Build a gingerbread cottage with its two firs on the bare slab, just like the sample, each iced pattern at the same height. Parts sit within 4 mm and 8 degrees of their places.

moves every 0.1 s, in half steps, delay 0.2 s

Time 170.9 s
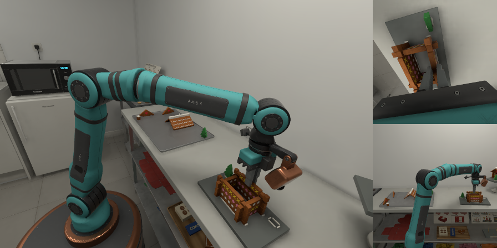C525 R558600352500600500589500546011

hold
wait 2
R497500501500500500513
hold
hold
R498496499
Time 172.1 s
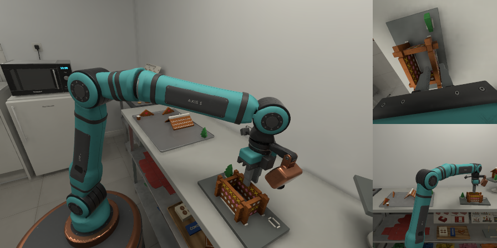C525 R558597352500600500589500546024

R464474633500480500500
R462490641501482498500
R461498642501484498500
R461502643503484499500
R460502646502482501500
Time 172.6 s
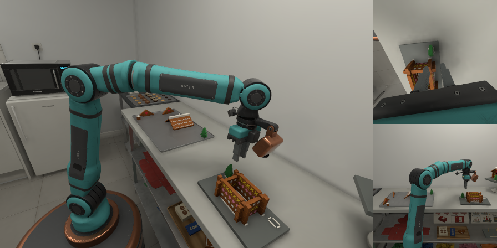C525 R553590375500600499582500557028

R461502646502482501500
R462502646500482500500
R461502644501484498500
R461504644501484498500
R461502646503484500500
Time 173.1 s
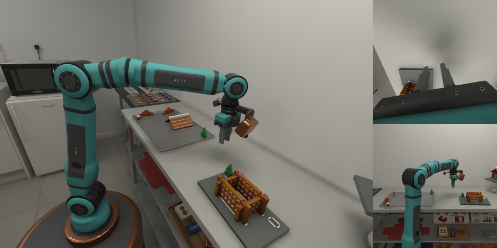C525 R545591405500600499574500567028

R462502646501484501500
R461504645501484501500
R462504646501482501500
R463508641501482499500
R464518633502480499500
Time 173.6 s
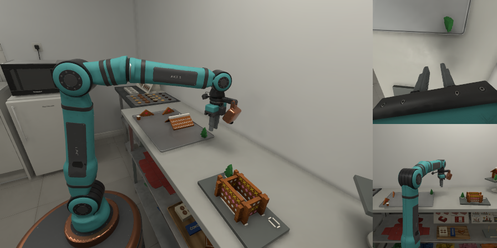C525 R538592435500600499566501575028

R470530609502482499500
R479540574503486500500
R488536538
R494524516
R496508505
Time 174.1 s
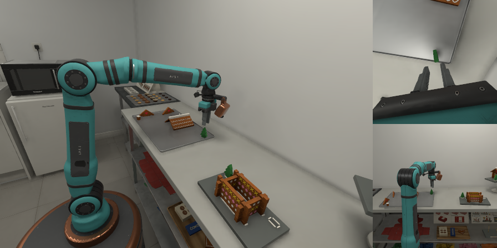C525 R532597457501600499556500583028

hold
R497498499500498500500
hold
hold
R497516499
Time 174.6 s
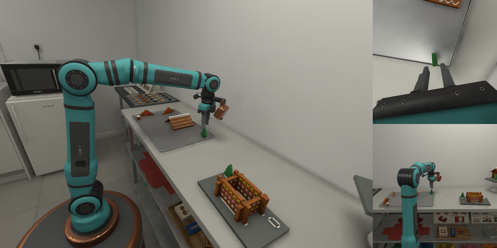C525 R532600458500600500556500583028

R497534499
R497546499
R497544499
R497532499
R497522499
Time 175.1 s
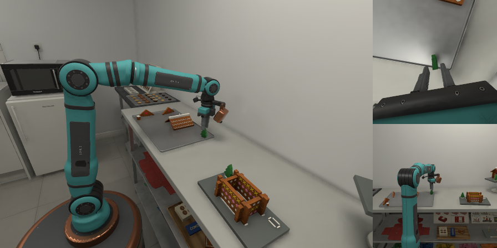C525 R532605459500600500555500583028

hold
hold
hold
R497498499500500500488
hold
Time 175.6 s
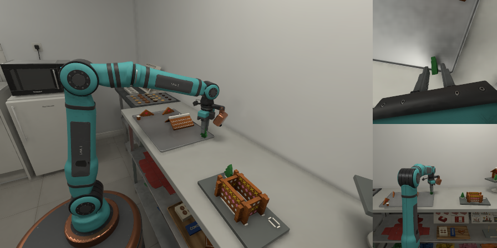C525 R532609458500600500555500583028

hold
hold
R497496499500500500484
hold
hold
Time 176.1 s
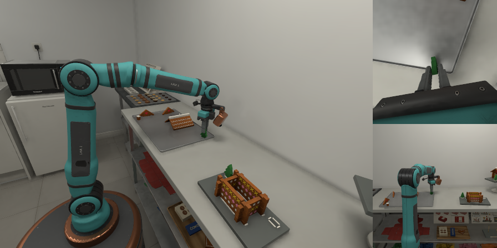C525 R532609458500600500555500583012

hold
R497492499
R497466499
R499436496
R506414470499506498500
R517410438500510500500
R527426405500514500500
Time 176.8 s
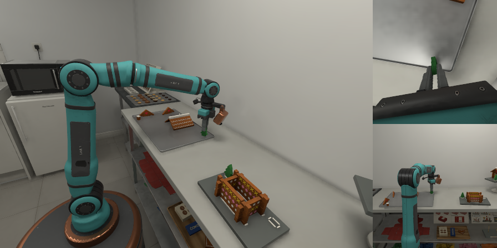C525 R532605458500600500555500583011

R536448380500516500500
R540468367500516500500
R540476361499514498500
R541480359499514498500
R541480359497514500500
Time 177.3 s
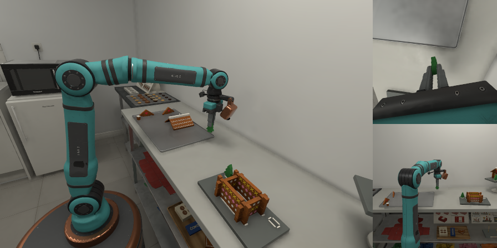C525 R538592440500600501563499578011

R541480361497514500500
R541480360497514500500
R541480360499514499500
R541480359499514499500
R542482359500514500500
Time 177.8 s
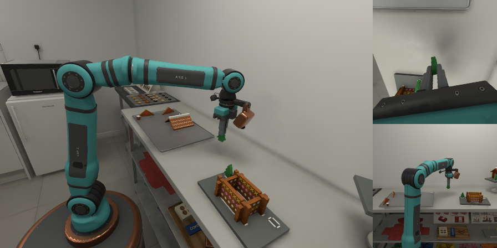C525 R547588412500600500570500571011

R541480360500514500500
R542482360497514500500
R542480359497514500500
R541482360497514500500
R541482359498514499500
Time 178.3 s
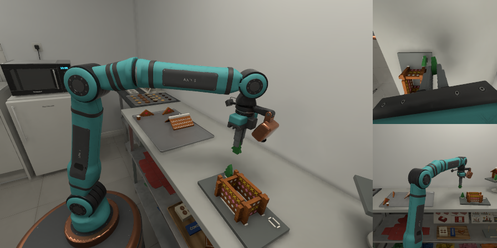C525 R556584383500600501577499564011

R541484360498514499500
R541484359498514499500
R541488361500514500500
R539498363500514500500
R535530380500516500500
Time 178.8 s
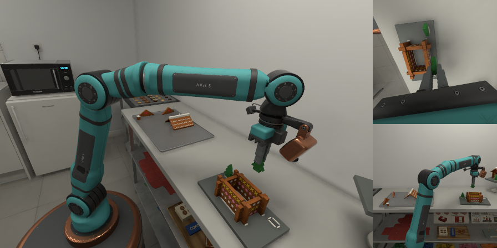C525 R565581354500600500583500556011

R527564402498516499500
R516594440
R507608470498506499500
R500594491
R496570498
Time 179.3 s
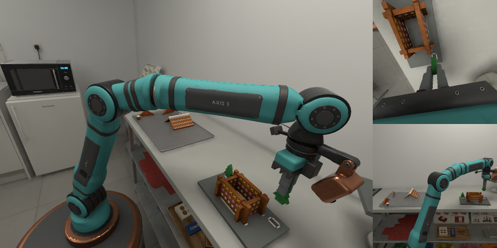C525 R572589331500600501588500547011

R496540498
hold
hold
hold
hold
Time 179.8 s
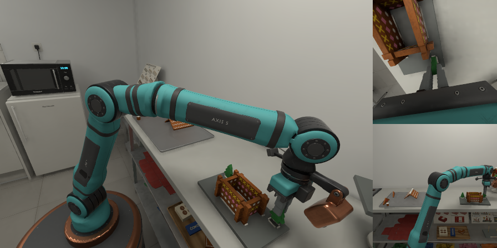C525 R572603330500600500589500546011

hold
hold
R495496502
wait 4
R498502499
R496506498501498503500
R496508498
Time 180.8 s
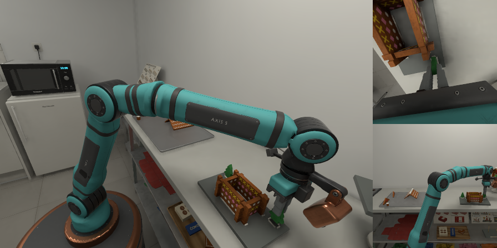C525 R572603330500600500589500546011

R496508500
R497506501
R497506501
R498506499
R498508499
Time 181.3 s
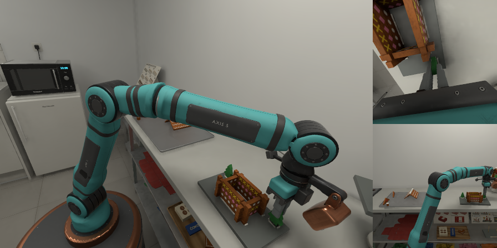C525 R572605330499600500588501547011

hold
hold
hold
R497498501500500500513
hold
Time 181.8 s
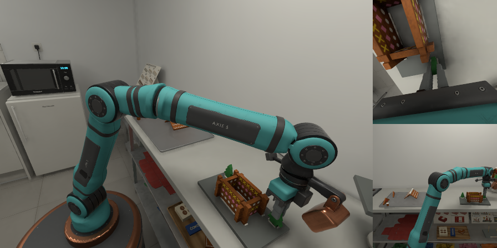C525 R572607330499600500588501547011

hold
hold
R496492498
R498464499501500498500
R494434503499498497500
R481408524499490497500
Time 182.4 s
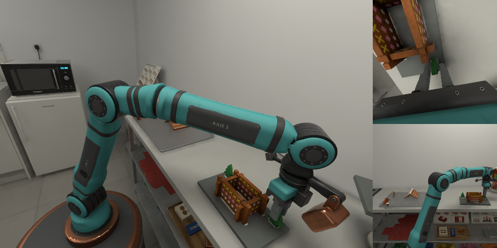C525 R572607330499600500588501547024

R462404550499482497504
R441424579500474500500
R426452603500470500500
R417476615500470500500
R413488620500472500500
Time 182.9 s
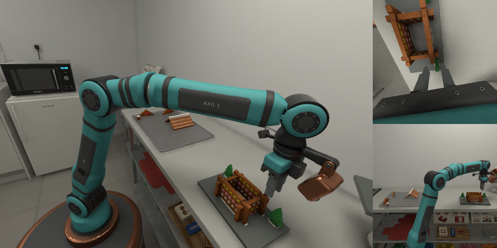C525 R566591339500600500583500556028

R412494621500474500500
R413498620502476501500
R411500619503476500500
R412502620503476500500
R410500620500474500500
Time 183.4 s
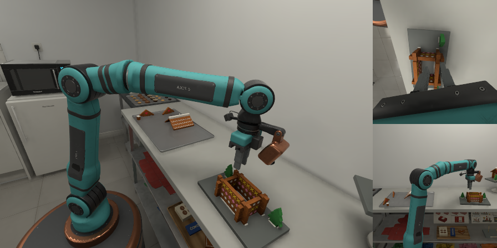C525 R549589363500600499571500571028

R411500623500474500500
R413500620500474500500
R412502621503476500500
R411502620503476500500
R412502621503476501500
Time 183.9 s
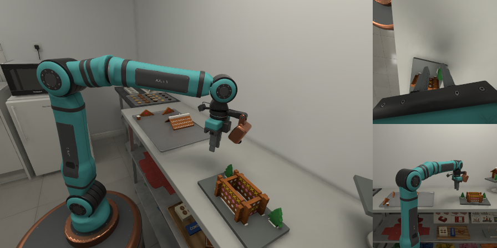C525 R531590388500600499557500582028

R413502622500476500500
R412502621500476500500
R413502622500474500500
R411502620503474501500
R413502621503474501500
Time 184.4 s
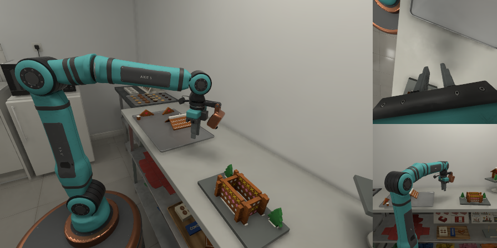C525 R514591413500600499542501591028

R412502622503476501500
R413502621502476499500
R412502621502476499500
R413502621502474501500
R412502623502474501500
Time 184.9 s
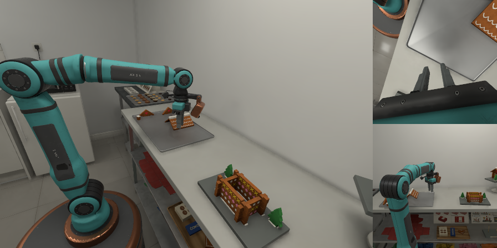C525 R496592438501600499524501597028

R414504623502474502500
R414502623502476502500
R413502621502476502500
R413502621502476502500
R414502622502476500500
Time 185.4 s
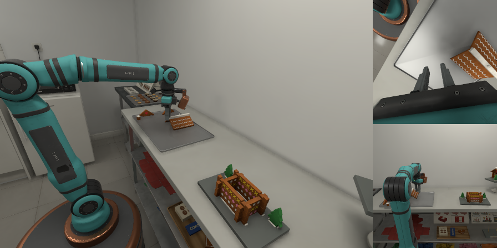C525 R478593463501600499506501600028

R413502623502474500500
R413502624502474500500
R412502623502474502500
R413504624502476502500
R412504623502476502500
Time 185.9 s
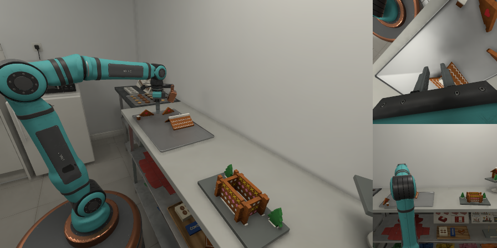C525 R461594488501600499488501599028

R414506623502476502500
R415506621502474500500
R418516616502470500500
R426528604502470501500
R447538577501476503500
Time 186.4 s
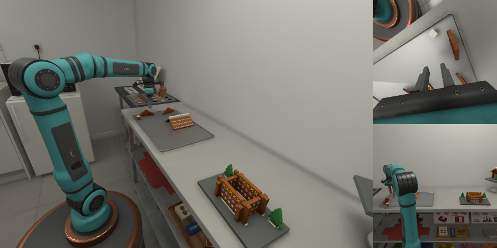C525 R443596513501600499470501596028

R467540547501484503500
R486530522
hold
hold
hold
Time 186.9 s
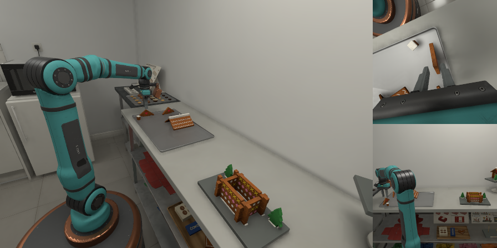C525 R434603526500600499457501591028

hold
hold
hold
R502498496
hold
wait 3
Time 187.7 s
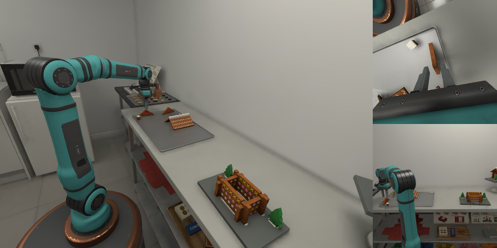C525 R435603526500600500457500591028

R498528499
R498552499
R498554499
R501536498
hold
R499506497
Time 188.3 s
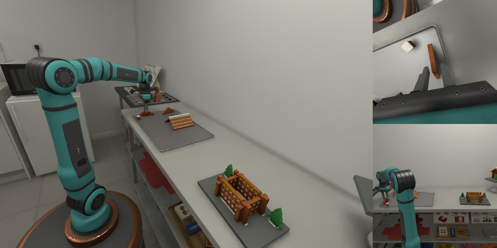C525 R435610526500600500457500591028

hold
R499500497500498500488
hold
hold
hold
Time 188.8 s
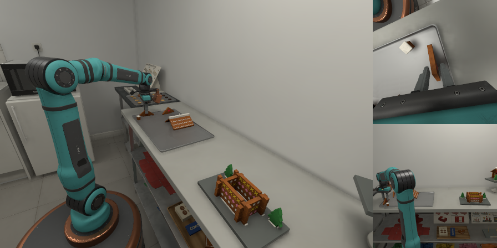C525 R435612526500600500457500590017

R501496498501500498484
hold
hold
R498498499
R498494499
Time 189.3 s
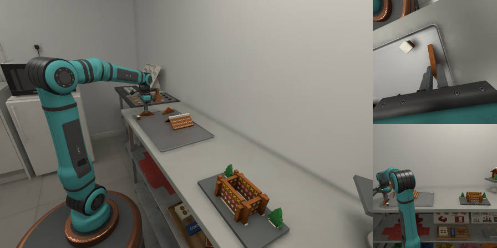C525 R435612526501600500457500590011

R499468497
R503438493
R517414470
R533408445
R552426414
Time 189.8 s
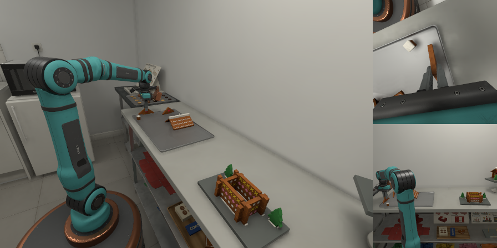C525 R435606526501600500457500590011

R568448395
R576468383
R579478378
R579482376
R579486376
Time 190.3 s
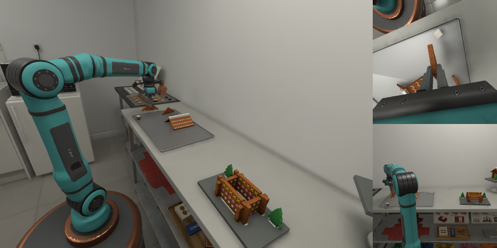C525 R447594507500600501457499590011

R579486376
R579486376
R578488373498498499500
R578488373
R580490374
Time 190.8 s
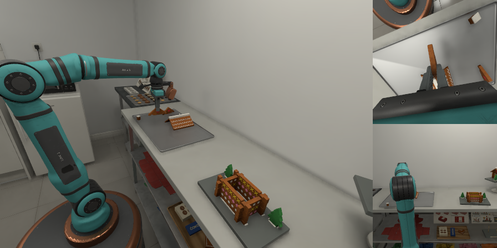C525 R463591483500600501457499590011

R578490376
R579490376
R579490374
R581490375
R581492375
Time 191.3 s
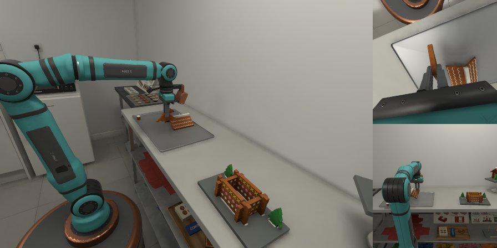C525 R480589457500600501456499590011

R579492374
R579492374
R579490374
R580492377
R579492374
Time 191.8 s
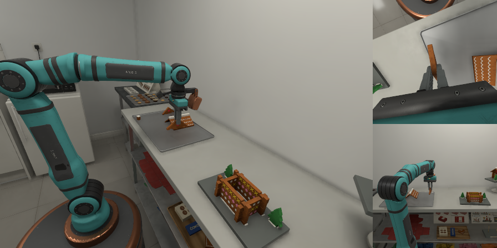C525 R496587432500600501456499590011

R579492374
R579492374498498499500
R580490377
R581492377
R580492375
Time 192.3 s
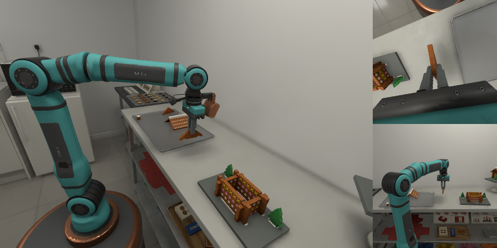C525 R513586407500600501456499590011

R579492374
R579492374
R578494376
R579496378
R574506383
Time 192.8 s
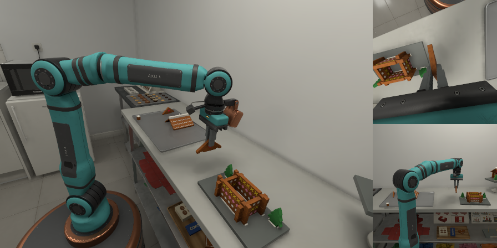C525 R529584382500600501455499589011

R567516393
R549528419
R532532449
R514526476
hold
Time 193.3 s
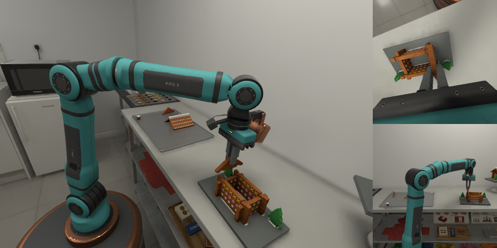C525 R543587361500600501455499589011

hold
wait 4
R496496500
R495496502
hold
hold
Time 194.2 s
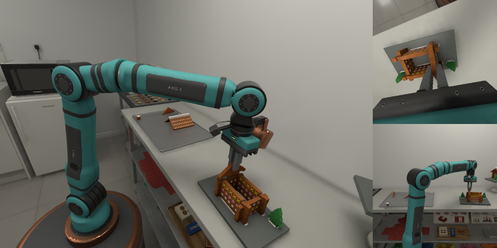C525 R545590359500600500455500589011

hold
hold
R498508499
R498520499
R498526499
R498524499
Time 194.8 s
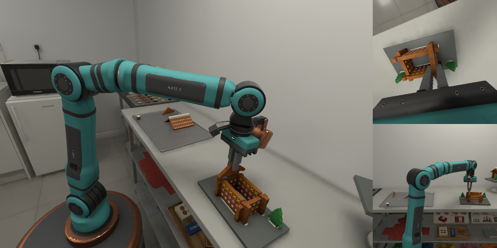C525 R544590359500600500455500589011

R496514498
hold
hold
hold
R497500501500500500513
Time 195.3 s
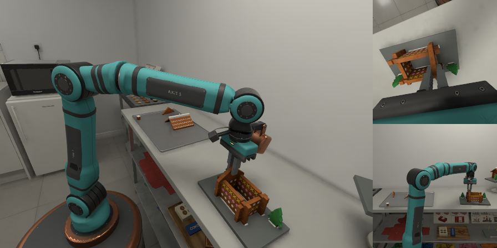C525 R544594359500600500455500589011

hold
hold
hold
R498492499
R498464499
R496436504
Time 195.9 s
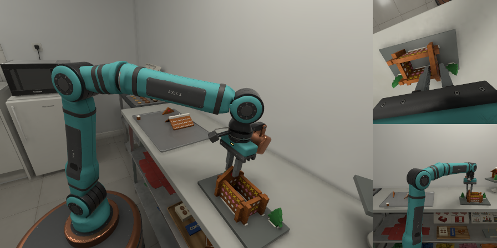C525 R544595359500600500455500589024

R483418530500496500500
R470420563500494500504
R458444597500492500500
R450470618500494500500
R445492629500494500500
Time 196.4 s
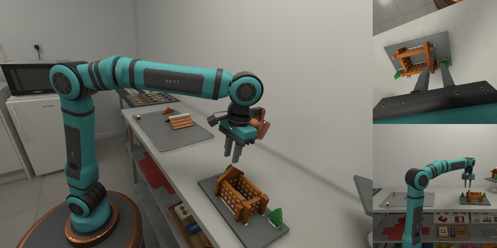C525 R542583365500600500453500588028

R443502633500494500500
R441506634501494498500
R442508635503494499500
R440508634503494499500
R441508635502494501500
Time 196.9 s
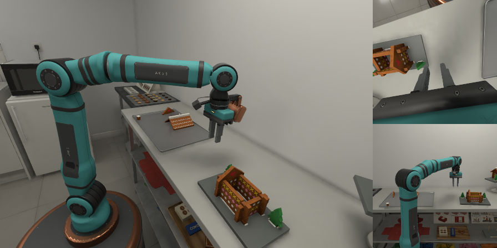C525 R531581391500600499449501586028

R441510635502492501500
R442508636
R443508634502494501500
R443508635502494501500
R442510635503494499500
